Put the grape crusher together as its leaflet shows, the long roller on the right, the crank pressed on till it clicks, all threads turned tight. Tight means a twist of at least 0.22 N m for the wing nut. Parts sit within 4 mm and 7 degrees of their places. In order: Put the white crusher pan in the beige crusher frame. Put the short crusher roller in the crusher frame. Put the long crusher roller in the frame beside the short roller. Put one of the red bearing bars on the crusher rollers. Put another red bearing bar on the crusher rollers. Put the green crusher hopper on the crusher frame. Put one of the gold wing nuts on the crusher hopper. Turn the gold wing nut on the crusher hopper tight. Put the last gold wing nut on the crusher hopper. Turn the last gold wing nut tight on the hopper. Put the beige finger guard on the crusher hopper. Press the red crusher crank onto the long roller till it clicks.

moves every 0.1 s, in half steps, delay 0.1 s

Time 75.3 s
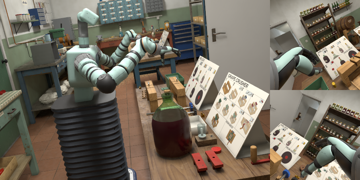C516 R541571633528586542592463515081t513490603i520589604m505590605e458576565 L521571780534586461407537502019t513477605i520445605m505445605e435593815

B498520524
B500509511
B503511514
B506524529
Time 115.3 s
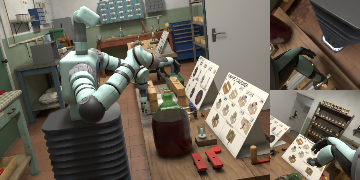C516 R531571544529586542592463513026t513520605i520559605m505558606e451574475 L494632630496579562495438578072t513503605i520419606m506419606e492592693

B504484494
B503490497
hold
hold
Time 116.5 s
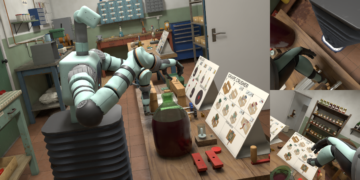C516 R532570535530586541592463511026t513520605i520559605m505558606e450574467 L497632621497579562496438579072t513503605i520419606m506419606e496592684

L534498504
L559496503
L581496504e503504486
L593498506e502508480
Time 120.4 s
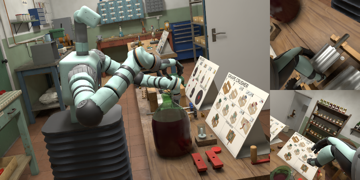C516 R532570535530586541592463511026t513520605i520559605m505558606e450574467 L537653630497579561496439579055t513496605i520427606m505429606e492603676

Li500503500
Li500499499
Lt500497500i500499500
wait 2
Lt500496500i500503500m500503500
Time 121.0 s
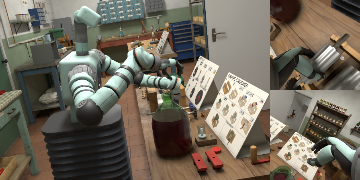C516 R532570535530586541592463511026t513520605i520559605m505558606e450574467 L537653630497579561496438579051t513492605i520428606m505428605e492603676

Lt501481497i499510499m500510499
Lt502468493i499517498m499516497
Lt503465490i499518497m499518496
L498496502t503463489i499520497m499520495
L498486502e501500496
L498472502i499521497e504496499
L498456500
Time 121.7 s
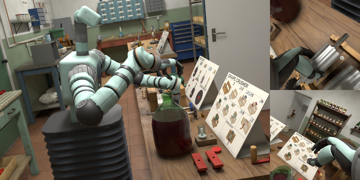C516 R532570535530586541592463511026t513520605i520559605m505558606e450574467 L537652630497579561496438579047t513489605i520429605m505429605e492603676

L500440500
L498428500
L498424502
L500438502
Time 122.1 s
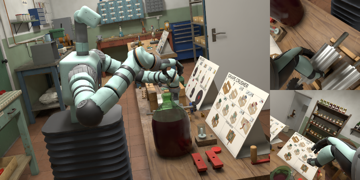C516 R532570535530586541592463511026t513520605i520559605m505558606e450574467 L537641630497579561496439579047t513489605i520429605m505429605e495598679

L500456500
L498476500
hold
L498494502
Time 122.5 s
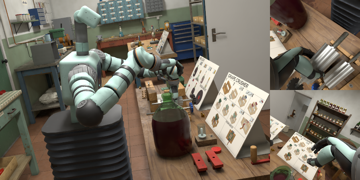C516 R532570535530586541592463511026t513520605i520559605m505558606e450574467 L537632630497579561496439579047t513489605i520429605m505429605e498592680

hold
L497494503
L494490517
L492484537
L491470559500500498500e486490546
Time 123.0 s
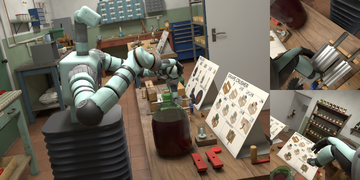C516 R532570535530586541592463511026t513520605i520559605m505558606e450574467 L536631633497579561496439579047t513489605i520429605m505429605e497591682

L491456576500502498500
L496444583
L499434586
L504428583500500498500
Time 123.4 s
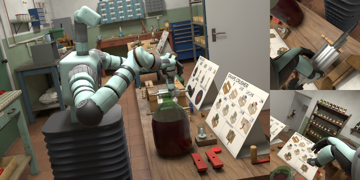C516 R532570536530586541592463511026t513520605i520559605m505558606e450574467 L536622650499579561496439579047t513489605i520429605m505429605e494587695

L508426582e484456546
L510430582
L509434586
L506440592500502498500
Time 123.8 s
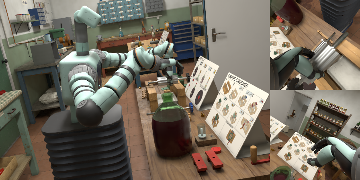C516 R532570535530586541592463511026t513520605i520559605m505558606e450574467 L538607668500579561496439579047t513489605i520429605m505429605e489577707

L505450595
L500472600e466492533
L494492601502500498500
L486516599
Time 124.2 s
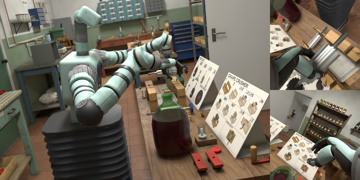C516 R532570536530586541592463511026t513520605i520559605m505558606e450574467 L539600690501579561496439579047t513489605i520429605m505429605e482570716

L481534592502502498500
L478544581
L475548568500500498500e461544512
L479540549
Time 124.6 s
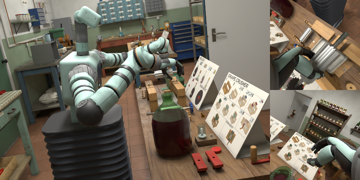C516 R532570536530586541592463511026t513520605i520559605m505558606e450574467 L536608710502579561496439579047t513489605i520429605m505429605e471576722

L485528529
L491514512
hold
hold
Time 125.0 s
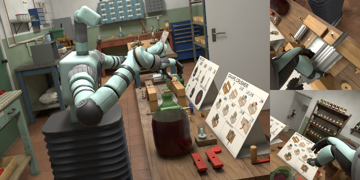C516 R532570536530586541592463511026t513520605i520559605m505558606e450574467 L533615716503579561496439579047t513489605i520429605m505429605e466582724

hold
L498494500
hold
hold
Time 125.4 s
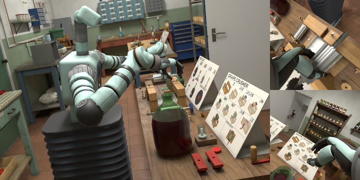C516 R532570536530586541592463511026t513520605i520559605m505558606e450574467 L534615716503579562496439579047t513489605i520429605m505429605e466582724

L497494497
L497496497
L497508497
L497520497
L496530499500500502500
L496534499
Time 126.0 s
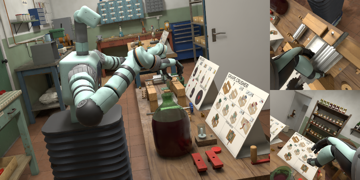C516 R532570536530586541592463511026t513520605i520559605m505558606e450574467 L533618716503579562496439579047t513489605i520429605m505429605e465584723

L497536497
L497538497
L497534497
L497530497
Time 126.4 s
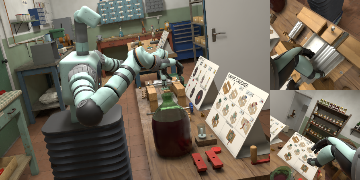C516 R532570536530586541592463511026t513520605i520559605m505558606e450574467 L533627716502579561496439579047t513489605i520429605m505429605e464589721

L498522498e501524488
L498512498
L498504500t504464489i497521497m500521495
hold
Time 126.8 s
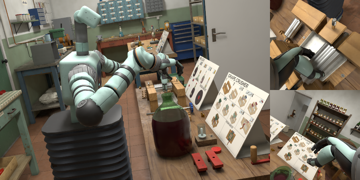C516 R532570536530586541592463511026t513520605i520559605m505558606e450574467 L533633716502579561496439579047t513489605i520430605m505429605e464594719

hold
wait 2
L498500502t502480497i499510499m500510498
Lt500499500i500499500m500500501
Lt500501500m500499500
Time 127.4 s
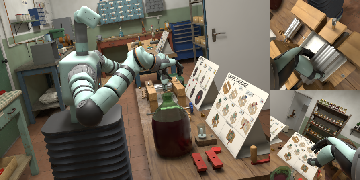C516 R532570535530586541592463511026t513520605i520559605m505558606e451574467 L533633716502579561496439579048t513491605i519430605m506430605e464594719

Lt500501500i500498500m500498500
Lt500501500i500498500m500498500
Lt500502500i500497500m500497500
Lt500509499i500492500m500492500
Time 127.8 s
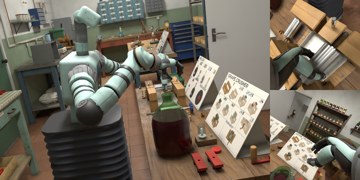C516 R532570536530586541592463511026t513520605i520559605m505558606e451574467 L533634716502579561496439579053t513493605i519428605m506428605e464594719

Lt500507500i501494500m500494500
Lt500504500i501497500m500497500
Li501501500m500501500
Lt500498500
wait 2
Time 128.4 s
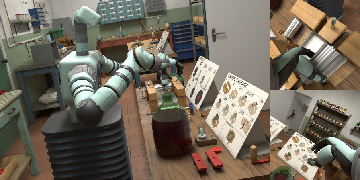C516 R532570536530586541592463511026t513520605i520559605m505558606e450574467 L533634716502579561496439579062t513498605i520423606m506423605e464594719

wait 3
L498484489
L497468477
L496450462
L497440448t500504500i500497500m500497500
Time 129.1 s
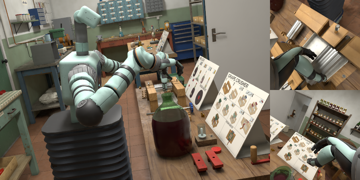C516 R532570536530586541592463511026t513520605i520559605m505558606e450574467 L533629712502579562496439579062t513498605i520423606m506423605e464592720

L501452431496498501500t500505500i500495500m500495500
L502470416489498502500
L503492406485500501500e532510476
L504510400481500502500e530528466
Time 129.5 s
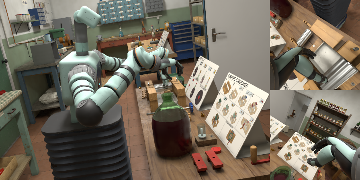C516 R532570536530586541592463511026t513520605i520559605m505558606e451574467 L533621696501581558496442581072t513503605i520419606m506419605e470586720

L506518399479498501500e531532462
L506518399480498500500e530532459
L504518398482500500500e528534455
L504518398481500502500e525534450
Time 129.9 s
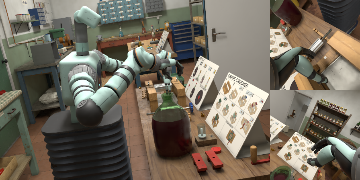C516 R532570536530586541592463511026t513520605i520559605m505558606e451574467 L535626673500589546496454589072t513503605i520418606m506418605e476593712

L505518403481500502500e524534450
L505516413482498500500e519532451
L502512435486498499500
L499506459490500498500
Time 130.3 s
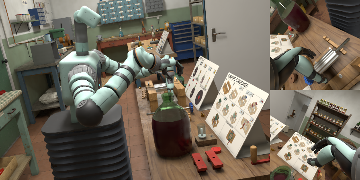C516 R532570535530586541592463511026t513520605i520559605m505558606e450574467 L536630652499594534496466594072t513503605i520418606m506418605e482599701

L499504479
hold
hold
hold
hold
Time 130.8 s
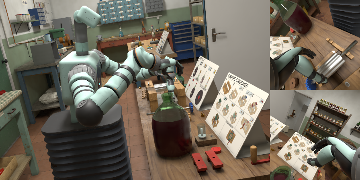C516 R532570535530586541592463511026t513520605i520559605m505558606e450574467 L536631647499595531496469595072t513503605i520418606m506418605e482602698

L497514503
L497534505500500502500
L498548510
L498558510498498500500
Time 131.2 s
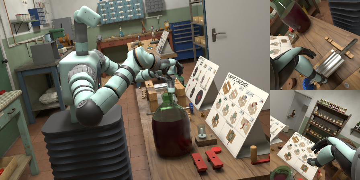C516 R532570535530586541592463511026t513520605i520559605m505558606e450574467 L536637648498595531496469595072t513503605i520418606m506418605e481604697

L497558512e477536483
L498552510e481532483
L498542508e487522487
L496534507
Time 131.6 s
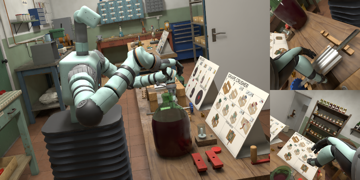C516 R532570535530586541592463511026t513520605i520559605m505558606e450574467 L536650650498595530495470595072t513503605i520418606m506418605e476611694

L497518505
hold
hold
hold
Lt500496500i500504500m499505500
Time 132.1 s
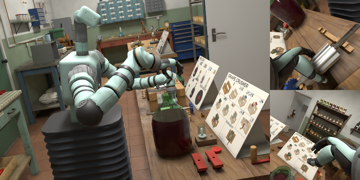C516 R532570535530586541592463511026t513520605i520559605m505558606e450574467 L536653651498595531495469595072t513503605i520418606m506418605e474613693

hold
Lt500496500i500504500m500505500
Lt500496500i500504500m500505500
Lt500496500i500504500m500505500
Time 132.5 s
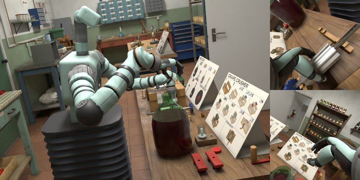C516 R532570535530586541592463511026t513520605i520559605m505558606e450574467 L536653651498595531495469595064t513499605i520423606m505423605e474613693

Lt500496500i500504500m500505500
Lt500496500i500504500m500505500
Lt500496500i500504500m500505500
Lt500496500i500504500m500505500
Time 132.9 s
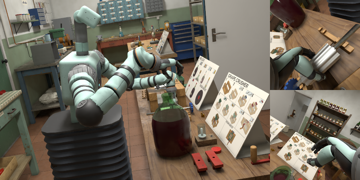C516 R532570535530586541592463511026t513520605i520559605m505558606e450574467 L536653651498595531495469595054t513495605i520428606m505429605e474613693

Lt500501500i500504500m500501500
Li500505500
Lt500499500i500499500
Lt501485499i499506499m500508498
Lt502471495i499513498m500514496
Lt503462491i498519497m499519495
hold
L498490500t503463490i498520496m499520494
L500480500
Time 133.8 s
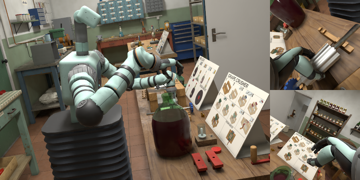C516 R532570535530586541592463511026t513520605i520559605m505558606e450574467 L536653651498595531495469595048t513492605i520432605m505432605e474613693

L500464500i499520496
L498448500
L498432500
L498424502
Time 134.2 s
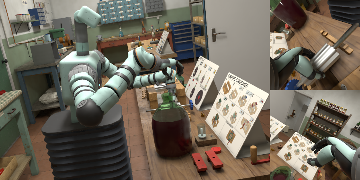C516 R532570536530586541592463511026t513520605i520559605m505558606e450574467 L536647651498595530495469595047t513492605i520432605m505432605e476610695

L498430502
L498448500e517478506
L498466500
hold
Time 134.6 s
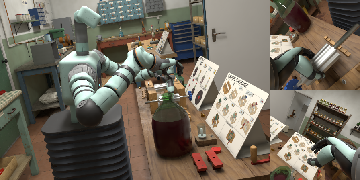C516 R532570536530586541592463511026t513520605i520559605m505558606e450574467 L536633651499595531495469595047t513492605i520432605m505432605e480603699

hold
hold
Lt502463489
L499486504
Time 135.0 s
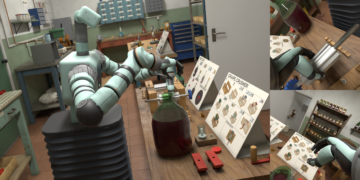C516 R532570536530586541592463511026t513520605i520559605m505558606e450574467 L536632651498595531495469595047t513492605i520432605m505432605e481602699

L499470506502500500500
L500450510504500501500
L500432518506500499500
L500418527506500499500
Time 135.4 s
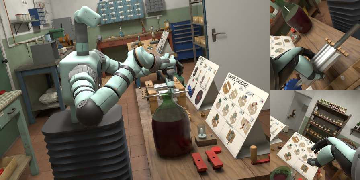C516 R532570536530586541592463511026t513520605i520559605m505558606e450574467 L536625653498595533495467594047t513492604i520432605m505432605e483598701

L498412536508500500500
L497414549512500501500e510432527
L496426565514500503500
L493450578516500503500
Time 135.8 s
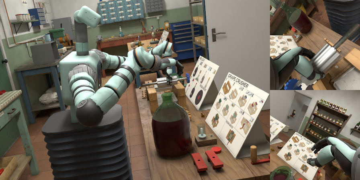C516 R532570536530586541592463511026t513520605i520559605m505558606e450574467 L536607662498592540496460592047t513492604i520432605m505432605e485584708

L491480588518502502500
L488508592516502502500
L488528590516500502500e466514525
L489538584518500502500e470526516
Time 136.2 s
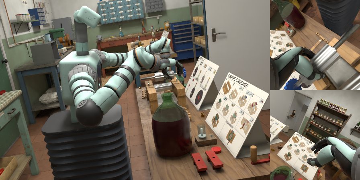C516 R532570536530586541592463511026t513520605i520559605m505558606e450574467 L535606682497586550497449586047t513492604i520432605m505432605e480576716

L493540576516500500500e473524510
L494532562515500499500e478518507
L494518544512500501500
L497508524508500502500
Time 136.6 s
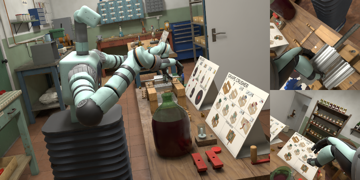C516 R532570536530586541592463511026t513520605i520559605m505558606e450574467 L534614698497580559497440580047t513492604i520432605m505432605e473581719

L500500510
hold
hold
hold
hold
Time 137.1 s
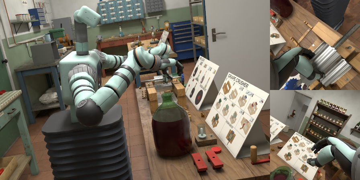C516 R532570536530586541592463511026t513520605i520559605m505558606e450574467 L534615700496579561498439579047t513492604i520432605m505432605e473581719

hold
hold
L497494497
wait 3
L497508497500500498500
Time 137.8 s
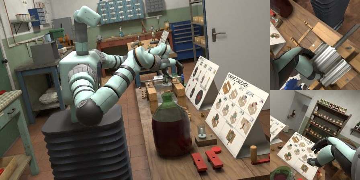C516 R532570536530586541592463511026t513520605i520559605m505558606e450574467 L534615700496579561498439579047t513492604i520432605m505432605e473581720

L497522497
L496530499
L496534499500498500500
L496536499
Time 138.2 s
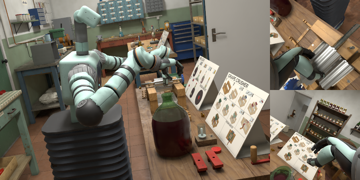C516 R532570536530586541592463511026t513520605i520559605m505558606e450574467 L534620700497579561497438579047t513492604i520432605m505432605e472585719

L498536498500500498500e495538485
L498534498
L497530497
L497520497
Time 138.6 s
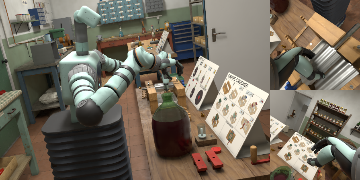C516 R532570536530586541592463511026t513520605i520559605m505558606e450574467 L533630700496579561496438579047t512492604i520432605m505432605e470592716

L497512497
L498504498
hold
hold
